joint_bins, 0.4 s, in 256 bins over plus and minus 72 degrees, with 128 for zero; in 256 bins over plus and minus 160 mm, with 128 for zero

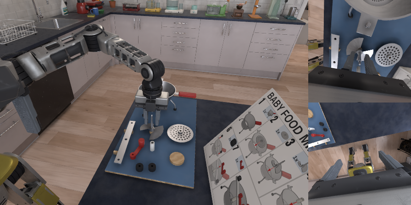R joints 140 28 -99 99 -44 98 -109, 331 -80 1222, 0 0 -100, 0 -100 0, 110. L joints 114 55 -119 92 103 -80 -55, 472 320 977, 0 0 -100, 100 5 0, 30. Torso joints 413. Base. Camera 574 -219 1438, -14 81 -57, 98 18 2

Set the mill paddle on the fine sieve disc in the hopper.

128 128 128 128 128 128 128 255 128 128 128 128 128 128 128 0 128 128 128 128
